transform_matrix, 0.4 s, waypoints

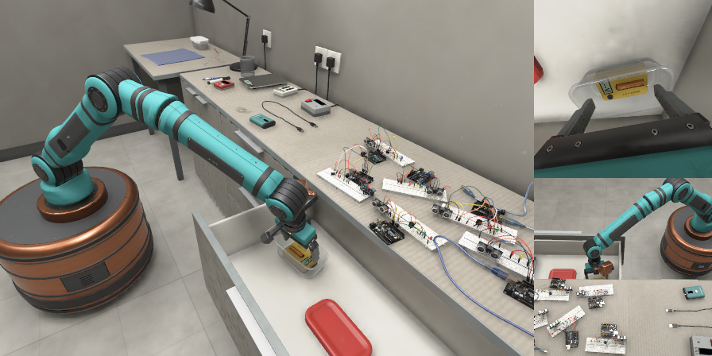R 1062 -168 66, 16 24 -96, -84 55 0, 104. Camera 1127 -807 756, -21 79 -57, 97 25 0
matrix: -0.526 -0.836 0.158 1.062 -0.799 0.549 0.244 -0.168 -0.290 0.002 -0.957 0.066; gripper: 0.104

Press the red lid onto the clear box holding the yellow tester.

matrix: -0.322 -0.945 0.050 1.088 -0.932 0.326 0.159 -0.216 -0.166 0.005 -0.986 0.094; gripper: 0.110
